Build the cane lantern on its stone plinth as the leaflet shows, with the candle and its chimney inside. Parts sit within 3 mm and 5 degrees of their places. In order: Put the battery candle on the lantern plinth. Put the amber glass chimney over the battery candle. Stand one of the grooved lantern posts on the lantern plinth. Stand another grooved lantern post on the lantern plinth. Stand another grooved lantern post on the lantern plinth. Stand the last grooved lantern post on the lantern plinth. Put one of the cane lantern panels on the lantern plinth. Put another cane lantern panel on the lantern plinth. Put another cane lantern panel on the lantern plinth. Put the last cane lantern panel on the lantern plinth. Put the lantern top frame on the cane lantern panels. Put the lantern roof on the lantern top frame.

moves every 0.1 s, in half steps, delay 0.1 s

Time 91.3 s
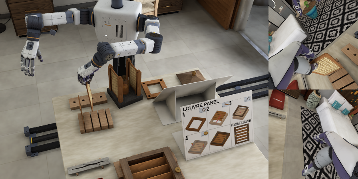C544 R377747550500600500479500402096t515488623i521606624m504606625r487607622l472604602e355736643 L444756539498600499599502513000t515462624i525447626m507446625r490458557l478458552e531732588

L537426562500532502500r499499499e532472508
L542438572502538502500e538480508
L544452576502540500500e542492508
L546462580502542500500e542498506
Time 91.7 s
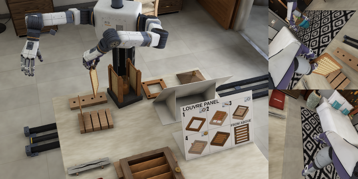C544 R378747550500600500479500402096t515488623i521606624m504606625r487607622l472604602e355736643 L452744553497600500599503489000t515462624i525447626m507446625r490458556l478458551e539727590

L546470580502542502500e544504506
L546476578502542502500e540504506
L546478578502542502500e538508506
L546476578502542502500e530504504
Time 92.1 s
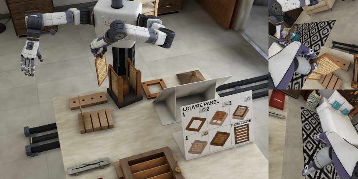C544 R378747550500600500479500402096t515488623i521606624m504606625r487607622l472604602e355736643 L461738568495600501592505462000t515462624i525447626m507446625r490458556l478458551e547728591

L544478578502542500500e526506505
L544478580502542500500e524504505
L544480580502542500500e522504505
L546480578504540502500e522504505
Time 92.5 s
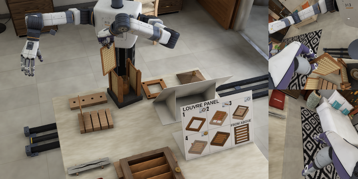C544 R378747550500600500479500402096t515488623i521606624m504606625r487607622l472604602e355736643 L470734584495600503578505437000t515462624i525447626m507446625r490458556l478458551e552729592

L546484578504542500500e520506505
L544488576504540500500e518508503
L542496576504540500500e514510501
L533510562504532500500e516514501
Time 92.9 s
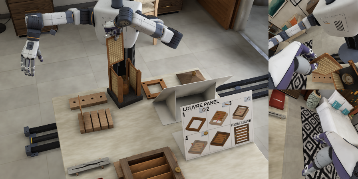C544 R378747550500600500479500402096t515488623i521606624m504606625r487607622l472604602e355736643 L479731599496600505558507419000t515462624i525447626m507446625r490458556l478458551e556730593

L524528541502522500500t503483494m499508496
L511530521502512500500
L504520508
L500506502
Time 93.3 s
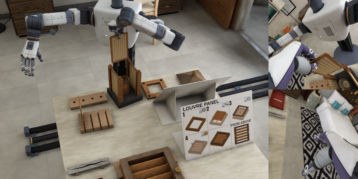C544 R378747550500600500479500402096t515488623i521606624m504606625r487607622l472604602e355736643 L483736605496600506548508413000t515462624i525447626m507446625r490458556l478458551e559733593

hold
hold
L500500500500496502500
L502504498502492504500
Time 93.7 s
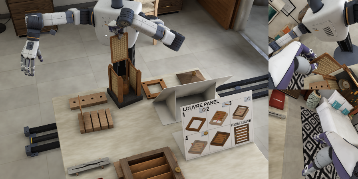C544 R378747550500600500479500402096t515488623i521606624m504606625r487607622l472604602e355736643 L483736605496600507549508413000t515462624i525447626m507446625r490458556l478458551e559733593

L502516498
L500524500
L500520500
hold
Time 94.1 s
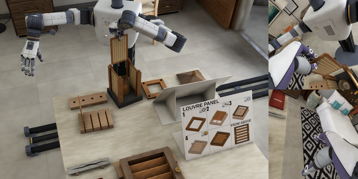C544 R378747550500600500479500402096t515488623i521606624m504606625r487607622l472604602e355736643 L483739605494600508551509415000t515462624i525447626m507446625r490458556l478458551e561736593

hold
hold
L500508500
L500514500
L500514500
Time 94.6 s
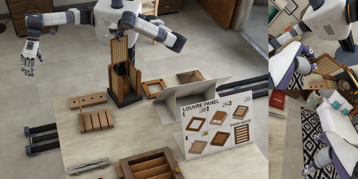C544 R378747550500600500479500402096t515488623i521606624m504606625r487607622l472604602e355736643 L483740605494600507551509415000t515462624i525447626m507446625r490458556l478458551e562737593

hold
hold
hold
L500532500
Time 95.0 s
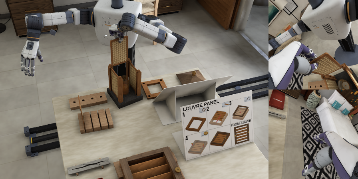C544 R378747550500600500479500402096t515488623i521606624m504606625r487607622l472604602e355736643 L483742605494600507551509415000t515462624i525447626m507446625r490458556l478458551e562738593

L500568500e522532503
L500594498
L500600498
L500606500
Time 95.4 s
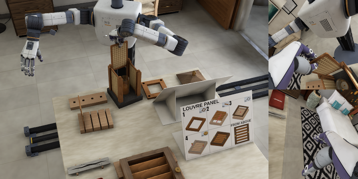C544 R378747550500600500479500402096t515488623i521606624m504606625r487607622l472604602e355736643 L483757605494600508551509415000t515462624i525447626m507446625r490458556l478458551e566746593

L500610500e528554509
L500610500e524550509
L500604500e518548509
L500586500e512540507
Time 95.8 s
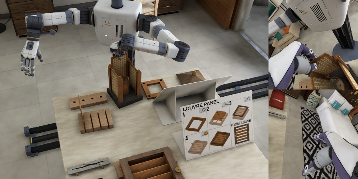C544 R378747550500600500479500402096t515488623i521606624m504606625r487607622l472604602e355736643 L483779605495600508551509415000t515462624i525447626m507446625r490458556l478458551e570756594

L500562500
L500534500
hold
hold
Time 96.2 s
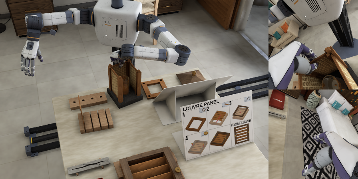C544 R378747550500600500479500402096t515488623i521606624m504606625r487607622l472604602e355736643 L483788605494600508551510415000t515462624i525447626m507446625r490458556l478458551e571760595

hold
Lt503487495i498507497m499506497
Lt501496499i499502499m500502499
Lt500501500i500499500m500499500
Lt500503500i500497500m500497500
Lt500505500i500495500m500495500
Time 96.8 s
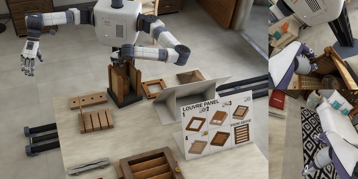C544 R378747550500600500479500402096t515488623i521606624m504606625r487607622l472604602e355736643 L483788605494600507551509415004t515464624i525446626m507445625r490458556l478458551e571760595

Lt500505500i500492500m500494500r500500503l501502502
L500498500t500502500i499495500r500501504l500501503
Lr500500505l501502506
Lr500500504
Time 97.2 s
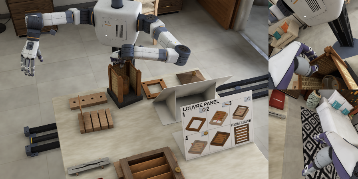C544 R378747550500600500479500402096t515488623i521606624m504606625r487607622l472604602e355736643 L483787605494600508551509415014t515468624i524439626m507439625r490458560l478460555e571760595

L500498500r500500503l500500503
L500492500r500500502l500500502
L500466500r500500502l500500502
L498440496500498500500
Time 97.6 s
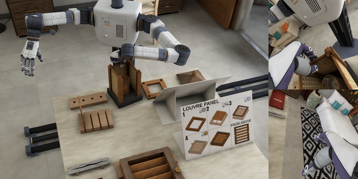C544 R378747550500600500479500402096t515488623i521606624m504606625r487607622l472604602e355736643 L483783605494600507551509415014t515467624i524439626m507439625r490458564l478461559e571759595

L487430483498490502500r500501501
L474440465496482502500r500501501e486464493
L461464442496472504500
L450482425494462504500r500501501
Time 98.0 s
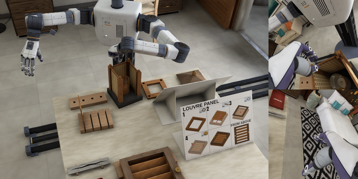C544 R378747550500600500479500402096t515488623i521606624m504606625r487607622l472604602e355736643 L478773598492600505560509421014t515467624i524439626m507439625r490459565l478461559e568753593

L441496415494458506500
L441502415492456504500t500501500e471490487
L441508415492458504500e469488488
L441510415490458505500e471484489
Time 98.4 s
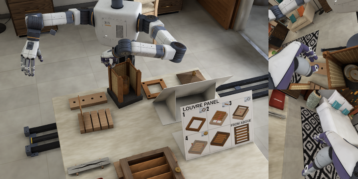C544 R378747550500600500479500402096t515488623i521606624m504606625r487607622l472604602e355736643 L466773582489599498580508441014t515468624i524439626m507439625r490460566l478461559e562751591

L439512415490458505500e465490488
L439510415490456503500i500499500
L439510415490456503500
L439510415488458503500
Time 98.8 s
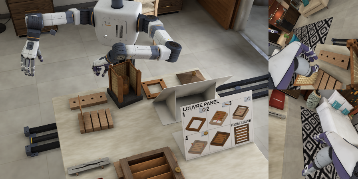C544 R378747550500600500479500402096t515488623i521606624m504606625r487607622l472604602e355736643 L455775565489599489594507466015t515468624i524438626m507439625r490460566l478461559e554749588

L439510415488458501500
L440512417490458501500m499499500e441478489
L440512417490456501500
L437516415490458499500
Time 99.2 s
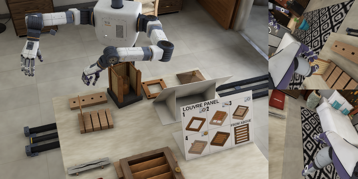C544 R378747550500600500479500402096t515488623i521606624m504606625r487607622l472604602e355736643 L443777548493598481600506494015t515468624i524438626m506438625r490460566l478461559e543745586

L442520419490460499500
L446526427490464499500
L459538442492470498500
L470544460494480498500
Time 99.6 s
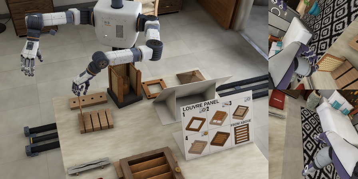C544 R377747550500600500479500402096t515488623i521606624m504606625r487607622l472604602e355736643 L432782533500597475598504518015t515468624i524438626m506438625r490460566l478461559e528745585

L485532479496490500500
L494514492498496500500
hold
hold
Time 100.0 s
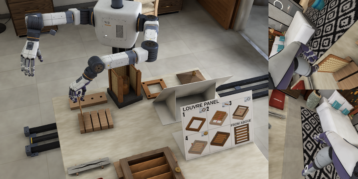C544 R378747550500600500479500402096t515488623i521606624m504606625r487607622l472604602e355736643 L430786530502597474597504523015t515468624i524438626m506438625r490460566l478461559e525746585

hold
L502522500e506504500
L502542500t500496500i500506500m500505500e504512498
L502550500
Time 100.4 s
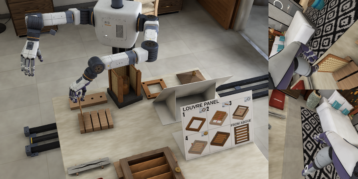C544 R378747550500600500479500402096t515488623i521606624m504606625r487607622l472604602e355736643 L431789530502596474597504523014t515467624i524439626m506439625r490460566l478461559e526747585

L502538500t500496500i500506500m500505500
L500520500t500496500i500506500m500505500
Lt500496500i500506500m500505500
Lt500496500m500505500
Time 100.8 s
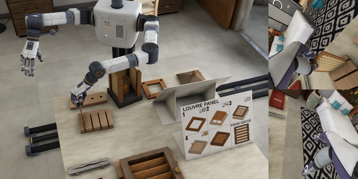C544 R378747550500600500479500402096t515488623i521606624m504606625r487607622l472604602e355736643 L431794530502596474597505523003t515463625i524446626m506445626r490460566l478461559e526750585

Lt500496499i499504498m500501499
L500502500t501489496i498506497m500503497r500500498l501500498
Lt502483493i497508496m500506496r500500497
Lt502483493i497509496r500500497l501500497
